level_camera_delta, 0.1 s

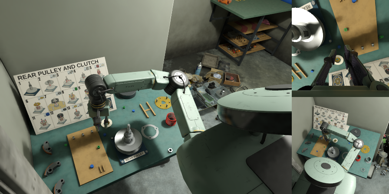R -153 745 543, 0 100 0, -99 0 -12, 23. Base. Camera 1699, 5 71 71, 100 -7 0

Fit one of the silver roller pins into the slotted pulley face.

R477522507500456500500 B500500500
